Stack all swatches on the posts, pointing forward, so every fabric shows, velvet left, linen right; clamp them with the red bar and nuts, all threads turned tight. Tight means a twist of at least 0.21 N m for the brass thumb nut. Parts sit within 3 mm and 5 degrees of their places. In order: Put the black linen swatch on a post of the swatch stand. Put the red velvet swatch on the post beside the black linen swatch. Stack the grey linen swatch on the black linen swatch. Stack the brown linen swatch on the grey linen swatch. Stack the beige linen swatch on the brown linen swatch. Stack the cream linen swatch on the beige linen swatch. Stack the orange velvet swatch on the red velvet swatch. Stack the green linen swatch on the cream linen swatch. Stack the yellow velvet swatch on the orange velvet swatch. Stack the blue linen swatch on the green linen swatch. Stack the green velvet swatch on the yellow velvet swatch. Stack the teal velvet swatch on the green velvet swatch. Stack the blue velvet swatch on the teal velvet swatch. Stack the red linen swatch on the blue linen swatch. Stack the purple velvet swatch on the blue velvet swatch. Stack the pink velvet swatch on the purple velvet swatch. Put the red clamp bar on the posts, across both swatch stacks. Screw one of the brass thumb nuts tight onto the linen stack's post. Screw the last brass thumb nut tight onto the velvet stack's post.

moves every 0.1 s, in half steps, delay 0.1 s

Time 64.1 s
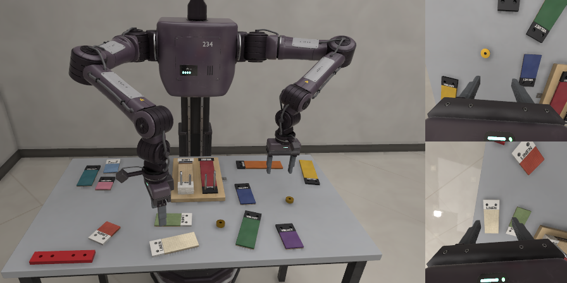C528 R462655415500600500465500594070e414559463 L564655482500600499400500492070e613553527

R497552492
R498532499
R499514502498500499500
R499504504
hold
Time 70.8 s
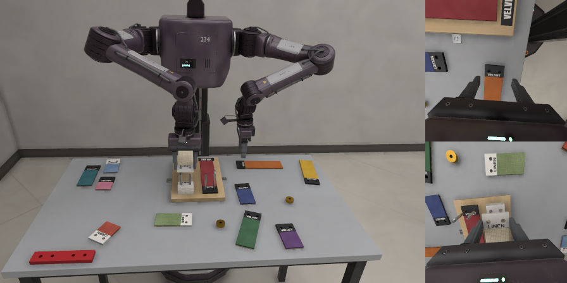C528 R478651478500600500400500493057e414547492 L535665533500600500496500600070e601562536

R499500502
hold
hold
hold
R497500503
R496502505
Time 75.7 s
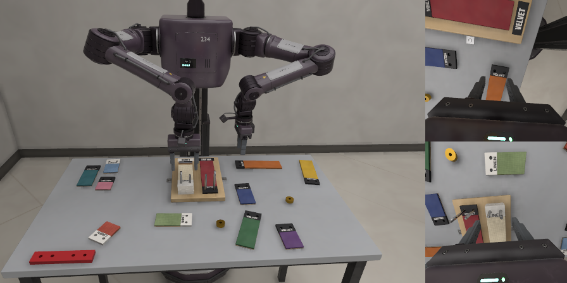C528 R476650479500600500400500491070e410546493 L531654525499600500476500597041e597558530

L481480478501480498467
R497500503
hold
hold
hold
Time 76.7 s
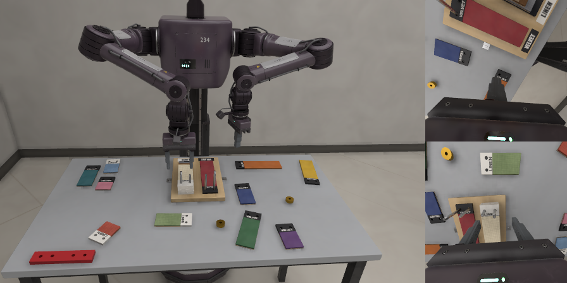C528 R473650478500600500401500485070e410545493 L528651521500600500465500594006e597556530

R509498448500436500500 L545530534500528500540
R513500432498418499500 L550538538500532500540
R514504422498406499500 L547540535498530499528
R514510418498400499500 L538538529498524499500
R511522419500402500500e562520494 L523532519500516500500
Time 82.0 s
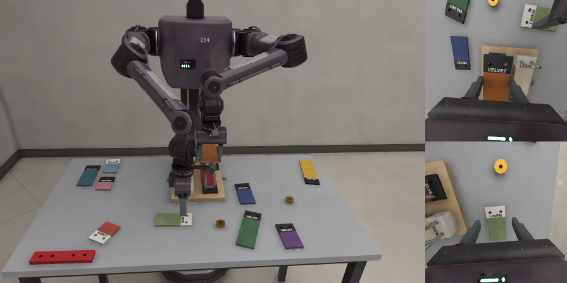C528 R479665443501600500502500400070e434557491 L499649486500600500400500492057e564550506

L499510502
L499506504
hold
hold
L501498503
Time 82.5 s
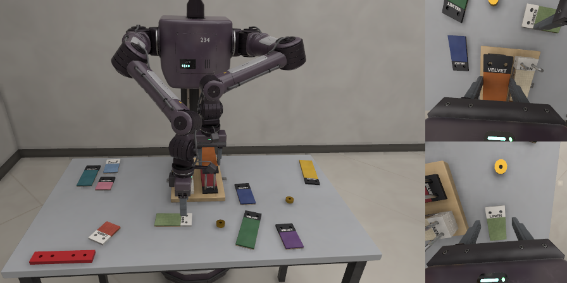C528 R479665443500600500502500400070e434557491 L499651486500600500400500492057e563551506

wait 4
L501498503
hold
hold
hold
L500500504
L499500508
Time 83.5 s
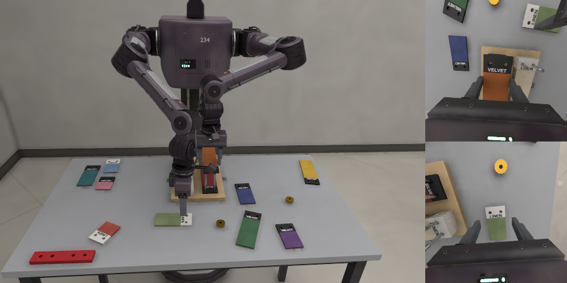C528 R479665443500600500502500400070e434557491 L500651486500600500400500492057e564551506

L499500513
L499500515
L499500513
L499500508
L500504504
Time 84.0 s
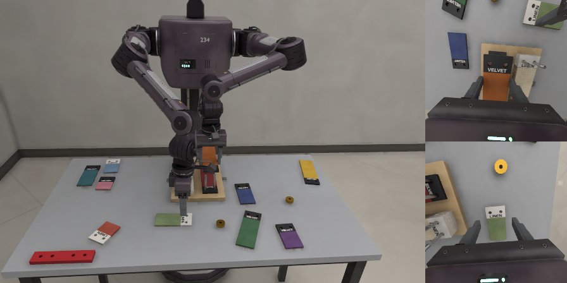C528 R479665443500600500502500400070e434557491 L500651489500600500400500492057e564552506

L499506502
L499508502
L499508502
L499508502
L499506502
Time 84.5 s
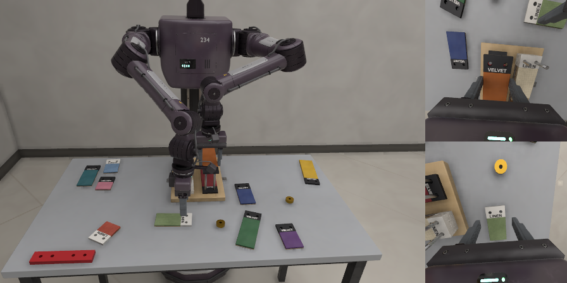C528 R479665443500600500502500400070e434557491 L500654488500600500400500492057e564553506

hold
hold
hold
L499502504
L499506504
L499510502499502502500
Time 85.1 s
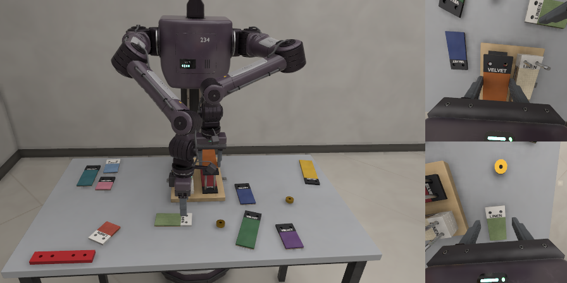C528 R479665443500600500502500400070e434557491 L500655489500600500400500492057e563554506

L499512502
L501514503
L501518503
L499520504
L499522502
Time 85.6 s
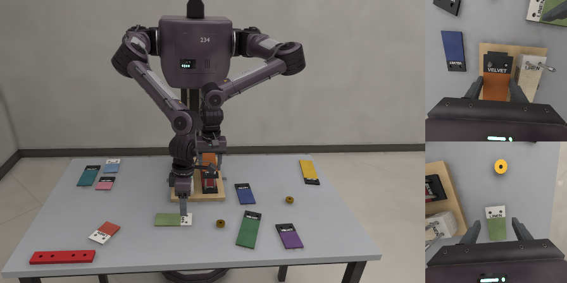C528 R479665443500600500502500400070e434557491 L500659489499600500400499493057e563557505

L499524502
L499526502
R500504504 L499526502
R500514504e511526500 L499526502
R499530504500498500500e515542501 L499524504
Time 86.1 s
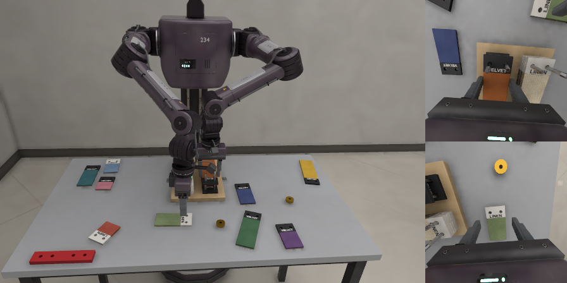C528 R480666443500600500502500400070e434559491 L499667489499600500400499493057e562561505

R499544504 L499522502
R500550504 L499520502
R499548504499500502500 L501516503
R499534504e521542512 L501510503
R499518504 L499506502
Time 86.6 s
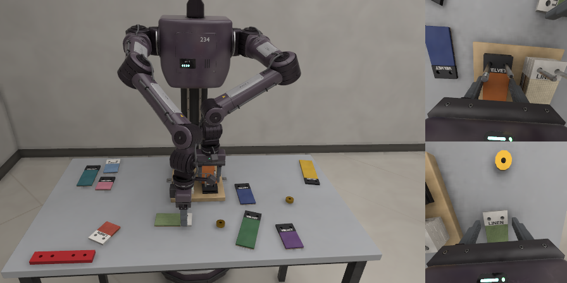C528 R480678443500600500503500400070e439570493 L500673489499600500400499493057e561564505

R499508504
hold
R499498504 L499500504
hold
R497496503500500500460 L499500504500498500513
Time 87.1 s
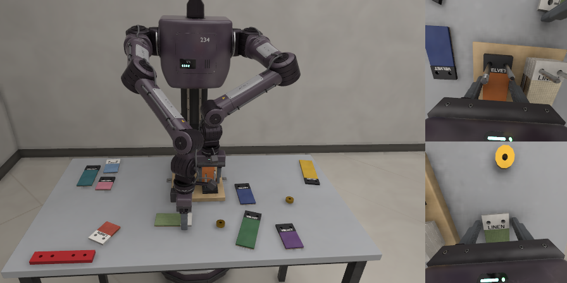C528 R480680443500600500503500400070e439571494 L499673489500600500400500493057e560565505

R499498504500500500460
R499498504500500500460
hold
hold
R499498504500500500460
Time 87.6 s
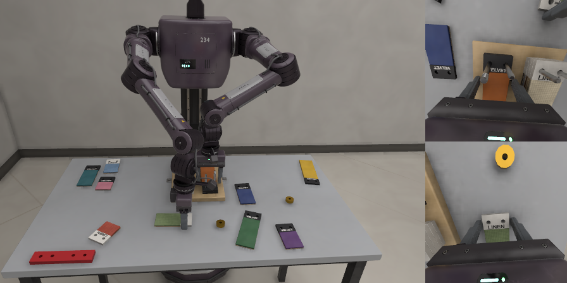C528 R480680443500600500503500400057e439571494 L499673489500600500400500492070e560565505

R499496504500500500490
R499488504500500500490 L499492502
R499474504500500500490 L501484503
R498444506500504500500 L504470501
R498414512500510500500 L511462504500502500500
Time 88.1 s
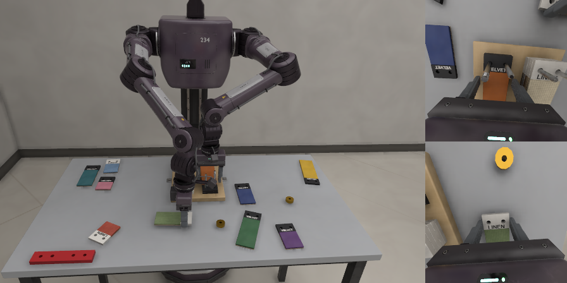C528 R480674443500600500502500400057e437567492 L500670489500600500400500492070e561563505

R495394524500524500500 L527466508
R496390539500542500500 L548478514500502500500e544474514
R496406556501564498500 L576490518498504499500
R495430571503584499500e447466504 L600498523500506500500
R496460580502598501500e460480504 L616500527500506500500
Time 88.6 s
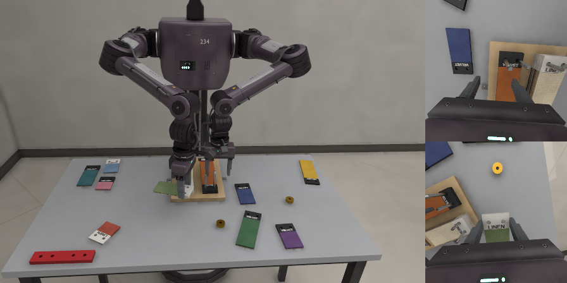C528 R479650452501600499463500407057e419553491 L513665492500600499400500495070e577556512

R498486585502602501500e464502504 L622500529500506500500
R497498582502600501500e471498504 L624500530500506500500e599506584
R494500573502592501500e481486504 L624500530500506500500e595516598
R494502560502574501500e492480503 L625502530501506498500e581518608
R496500544500554500500e497488501 L622498527501508498500e566512604
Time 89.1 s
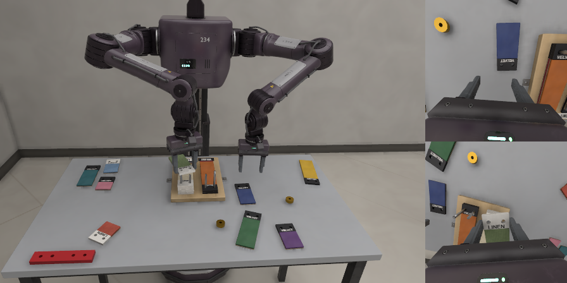C528 R478647473500600500404500471057e412549492 L547665499499600499400499501070e602556537

R496508528500532500500e500502500 L624500530501508498500e551504603
R497514514501514498500 L622500527500506500500e540504603
R496514505 L622500527500506500500e529508599
R497512503500502500500 L622498529501506498500e519506586
R497508501 L616498527501506498500e511500568
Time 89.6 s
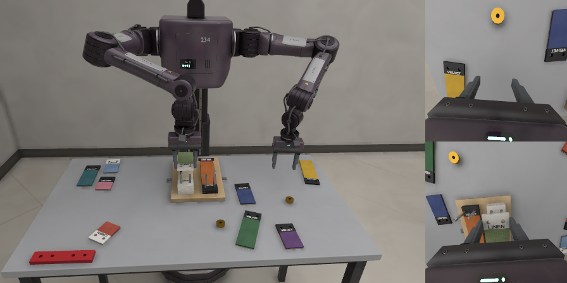C528 R478650478500600500400500492057e411551492 L584665508499600500400499508070e612558566

R497504501 L606498525500506500500
R497502501 L582498520
L558498516501504498500
L533498508
L513498505
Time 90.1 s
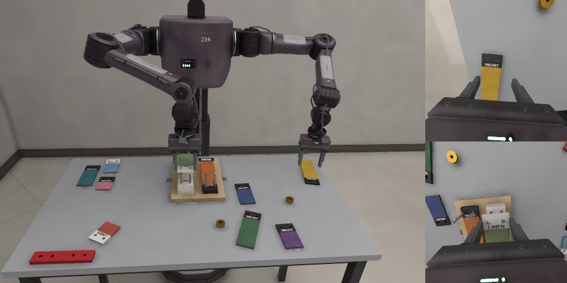C528 R478651478500600500400500492057e411551492 L605665512499600500401499512070e613558576

L504498501
L499498502
hold
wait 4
L496498500
hold
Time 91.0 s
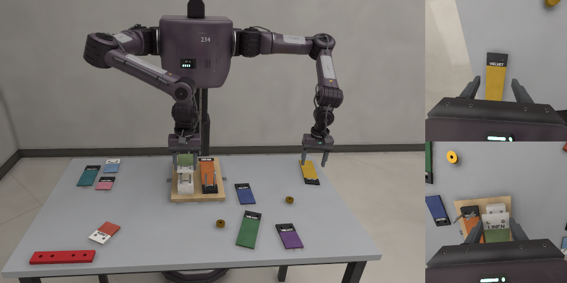C528 R478651478500600500400500492057e411551492 L606665512500600500401500512070e613558576

hold
hold
R499500504
R499502504500498500500
R499504504
R497506503
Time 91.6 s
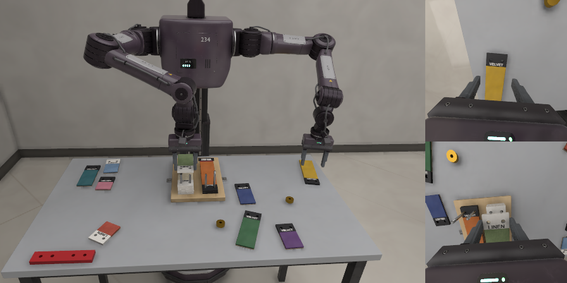C528 R478652478500600500400500491057e412552492 L605666512500600500401500512070e613558576

R497508501
R497510501
R497512501
R497512501
R499512504
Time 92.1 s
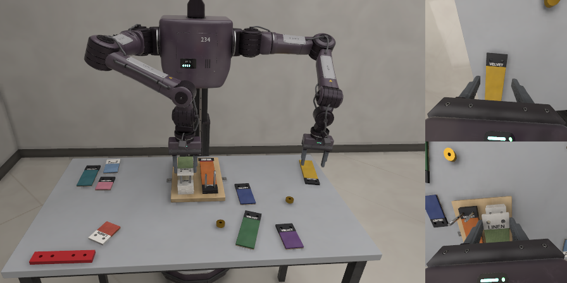C528 R478655478500600500400500491057e412553492 L605666512500600500401500512070e613558576

R499514504
R497516503 L497504501
R497518501 L498512499498500499500
R497522501 L499528497
R497524501 L499542497
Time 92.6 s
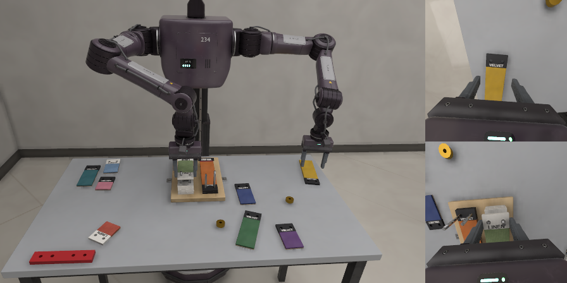C528 R478661478500600500400500491057e413556492 L605670512500600500401500512070e613558574

R497522501 L498548499
R499518502 L497544501
R499514504 L497532503
R497508503 L497518503
R497504503 L497506501
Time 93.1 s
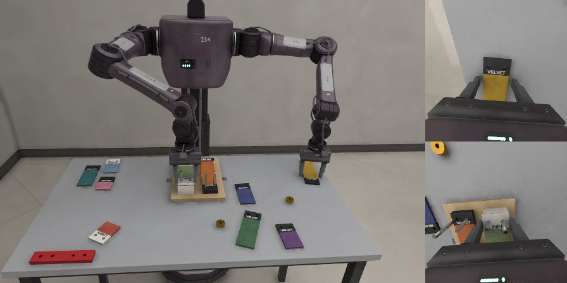C528 R478665478500600500400500491057e414559492 L605680512500600500401500512070e612560568

hold
hold
R497500501500500500513 L499498502500500500460
L499498502500500500460
L497498501500500500460
hold
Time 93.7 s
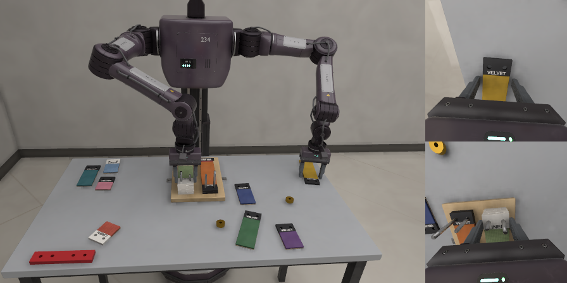C528 R478665478500600500400500491063e414559492 L605680512500600500401500512070e612561567

hold
L499496502500500500460
R499496504 L499496502500500500490
R499488504 L499494502498500499490
R497474501 L497488503500500500490
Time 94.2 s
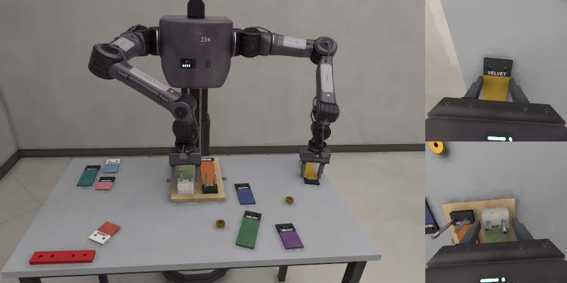C528 R478664478500600500400500491070e414559492 L606680511500600500401500512057e612560568

R497448501 L497472503500500500500
R497430501 L495454502
R494440504500504500500e490464503 L487434501500498500500
R490462509500508500500 L472418496
R477482517500524500500 L450410490502498501500
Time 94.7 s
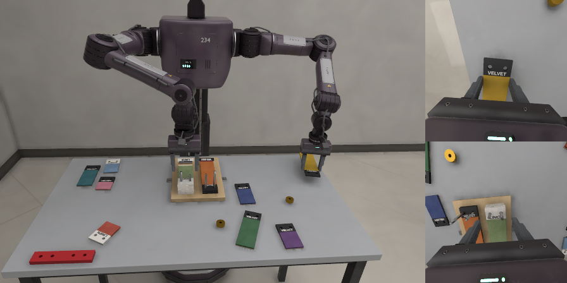C528 R477651479500600500400500494070e410551493 L603666511500600499401500511057e613559575

R458494527500542500500 L427410483502496501500
R434502539500562500500 L403424478501494498500
R419500551500582500500 L387440477501494498500e497486439
R408500557500594500500 L381460476502494501500e492486420
R404500562500600500500 L381478474501494503500
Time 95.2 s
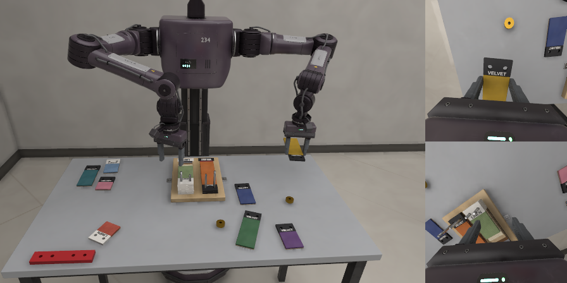C528 R456650491500600500422500563070e391554499 L574647504500600500400500505057e612556565

R402500566502604501500 L383492477500494500500
R401500565502604501500e452510537 L383496475500494500500e464490392
R401500565500604500500e408506589 L381498474500494500500e451488385
R399498562499604497500e400514616 L382498473500494500500e441480390
R398500566501604498500e414510626 L379498476499494502500e428482391
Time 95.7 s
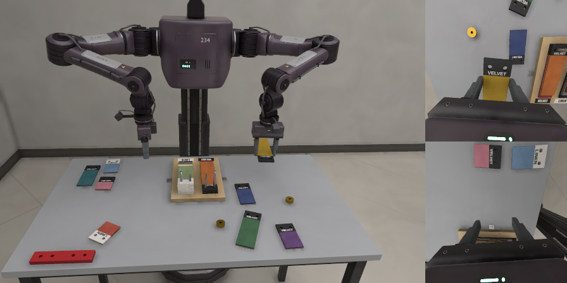C528 R429650508500600500510500599070e364557523 L542647496500600500400500499057e602553536

R401500565500604500500 L381498476499494502500e420480401
R401500563500604500500 L383498475500494500500e411482408
R403500564502602501500e461506665 L388498475500494500500e404492419
R408500562502598501500e484496661 L393498477500494500500e406504432
R417504554499590502500e502494646 L401498480499494502500e407496446
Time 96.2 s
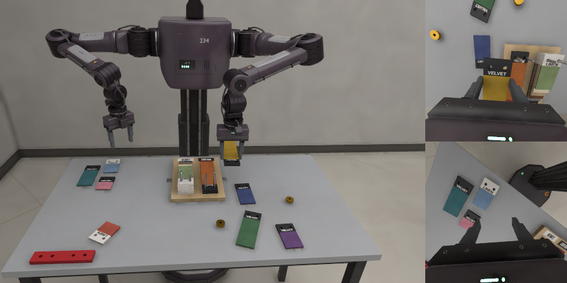C528 R405650523501600500583500555070e351558567 L513646489501600500400501494057e577550512

R436524546501570503500e511500607 L423502484e424486465
R453540534500550500500 L447502488499498502500e443490476
R473552520500530500500 L471506493
R490556509499514502500 L488512498
R499542504 L498514499
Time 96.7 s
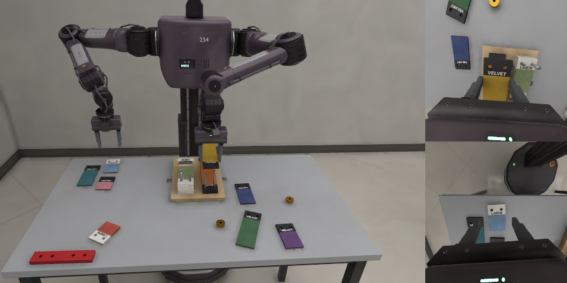C528 R393663530500600500599500515070e352558582 L499649486500600500400500492057e564549506

R501522503500500500500 L502512501
R501506503 L501508503
hold
hold
hold
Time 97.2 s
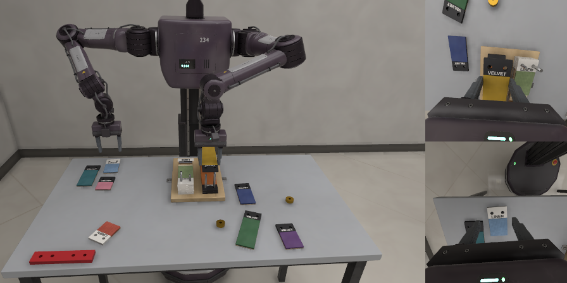C528 R393665530500600500599500516070e352558580 L499650486500600500400500492057e564551506

hold
hold
hold
R503498503 L505500504
R506498502
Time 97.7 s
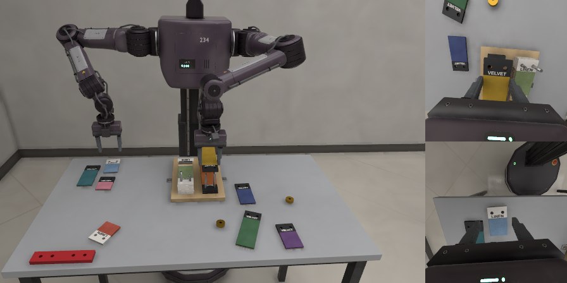C528 R393665530500600500599500516070e352558580 L499650486500600500400500492057e564551506

L506500502
hold
hold
L501498503
L500498504
L500500506
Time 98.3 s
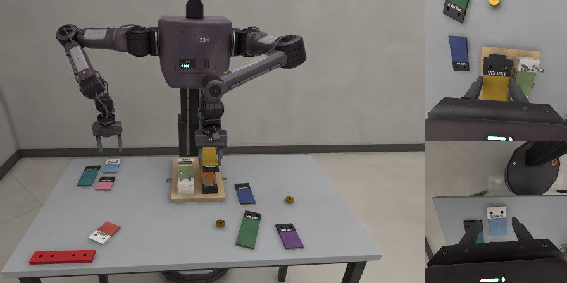C528 R394665530500600500599500516070e352558580 L500651486500600500400500492057e564551506

L500502506498498499500
hold
L502502505
L502504505
L500506504
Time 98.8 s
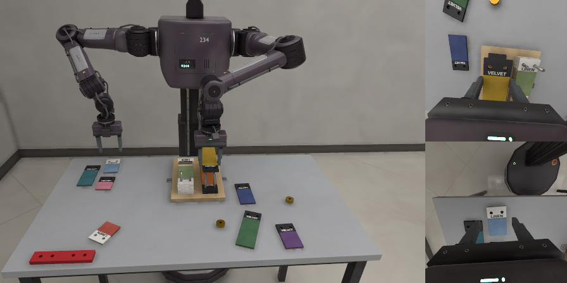C528 R394665530500600500599500516070e352558580 L500652487500600499400500491057e564551506

L501508503
L502508501
L502508501
L503506503
L503502503
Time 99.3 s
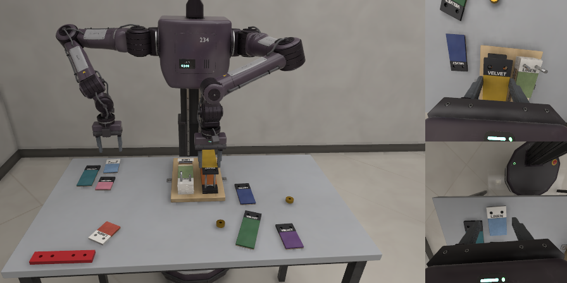C528 R394665530500600500599500516070e352558580 L499654487500600499400500491057e563553506

hold
hold
L501502503
L501508503
L501510503
L504512501
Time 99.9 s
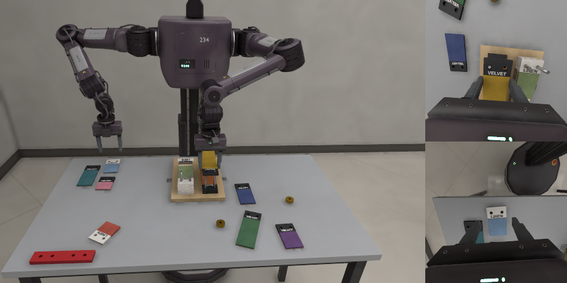C528 R394665530500600500599500516070e352558580 L499656487500600499400500491057e563554505

L504514501
L501518503
L501522503
R503500503 L501524503
R504506501 L502526501
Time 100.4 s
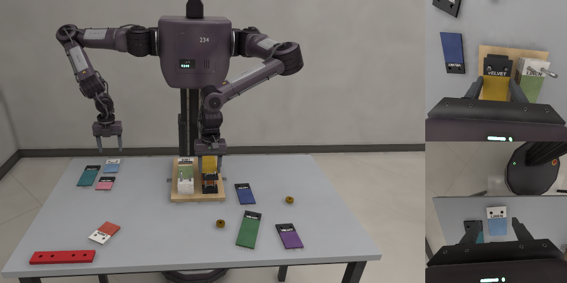C528 R394665530500600500599500516070e352558579 L500662487500600499400500491057e562557505

R504514501 L501526503
R502530501e491492460 L501526503
R502544501500502500500e493492444 L502524501
R503550503e496500443 L501522503
R501548503e498506448 L501520503
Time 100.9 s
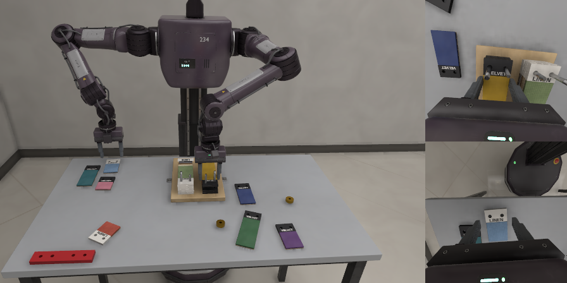C528 R394674530500600500599500515070e351557569 L499669487500600499400500491057e560561505

R501534503e500506460 L503512503
R504518501 L503506503
R504506501
L501500503
R501500503
